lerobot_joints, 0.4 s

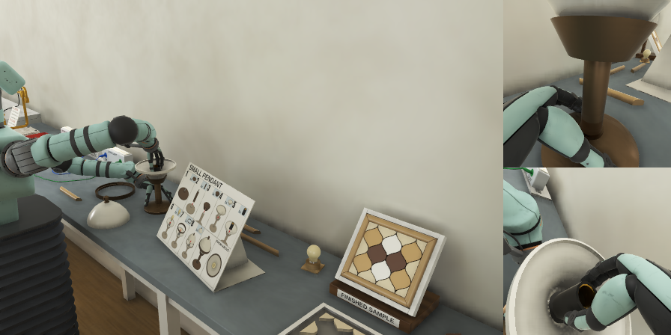R joints 102 70 -100 106 -110 44 -156, 537 -178 179, 0 0 -100, 86 50 0, 42, tips 13 12 105, 18 66 106, 3 66 106. L joints 60 1 -43 44 100 -41 10, 536 -179 27, -33 -70 -64, -87 49 -9, 81, tips 13 11 103, 18 -89 104, 4 -90 105. Torso joints 283. Base. Camera -429 -1727 845, 65 67 -35, 72 -70 0
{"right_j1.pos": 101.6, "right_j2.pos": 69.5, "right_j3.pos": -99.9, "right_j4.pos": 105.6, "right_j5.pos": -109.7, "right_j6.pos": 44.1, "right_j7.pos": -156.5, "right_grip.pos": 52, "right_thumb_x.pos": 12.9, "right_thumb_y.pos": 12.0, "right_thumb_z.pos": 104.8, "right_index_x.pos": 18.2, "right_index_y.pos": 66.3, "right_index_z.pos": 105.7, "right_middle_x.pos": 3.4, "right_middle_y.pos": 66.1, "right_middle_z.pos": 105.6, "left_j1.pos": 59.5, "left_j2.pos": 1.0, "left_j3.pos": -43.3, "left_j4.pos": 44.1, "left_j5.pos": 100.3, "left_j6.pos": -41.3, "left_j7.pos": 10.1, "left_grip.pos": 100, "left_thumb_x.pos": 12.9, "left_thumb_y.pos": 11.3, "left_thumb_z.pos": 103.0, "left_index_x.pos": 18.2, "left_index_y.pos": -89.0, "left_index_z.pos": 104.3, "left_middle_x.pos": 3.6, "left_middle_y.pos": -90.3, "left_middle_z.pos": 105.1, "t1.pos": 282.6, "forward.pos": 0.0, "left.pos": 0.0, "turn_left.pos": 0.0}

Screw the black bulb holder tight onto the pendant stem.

{"right_j1.pos": 101.5, "right_j2.pos": 69.4, "right_j3.pos": -99.8, "right_j4.pos": 105.3, "right_j5.pos": -109.3, "right_j6.pos": 44.0, "right_j7.pos": -156.9, "right_grip.pos": 24, "right_thumb_x.pos": 12.9, "right_thumb_y.pos": 19.1, "right_thumb_z.pos": 104.8, "right_index_x.pos": 18.2, "right_index_y.pos": 60.3, "right_index_z.pos": 105.7, "right_middle_x.pos": 3.4, "right_middle_y.pos": 60.1, "right_middle_z.pos": 105.5, "left_j1.pos": 59.7, "left_j2.pos": 0.3, "left_j3.pos": -43.0, "left_j4.pos": 42.4, "left_j5.pos": 100.8, "left_j6.pos": -41.6, "left_j7.pos": 8.9, "left_grip.pos": 91, "left_thumb_x.pos": 3.9, "left_thumb_y.pos": -9.6, "left_thumb_z.pos": 105.9, "left_index_x.pos": 18.2, "left_index_y.pos": -89.1, "left_index_z.pos": 104.6, "left_middle_x.pos": 0.6, "left_middle_y.pos": -69.3, "left_middle_z.pos": 106.1, "t1.pos": 282.2, "forward.pos": 0.0, "left.pos": 0.2, "turn_left.pos": 0.0}
